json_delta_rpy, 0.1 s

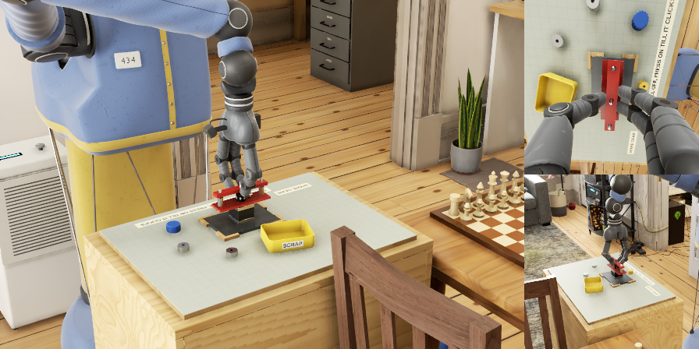R 700 -3 103, 0 -1 -100, -100 -8 0, 15, tips 0 -19 176, 15 18 178, -15 18 178. Camera 2249 -754 894, -81 42 -41, 47 88 -1

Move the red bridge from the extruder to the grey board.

{"arm": {"position": {"x": 0.2, "y": -0.2, "z": 9.0}, "rotation": {"roll": 0.0, "pitch": 0.0, "yaw": -0.2}, "grip": 0.00}}
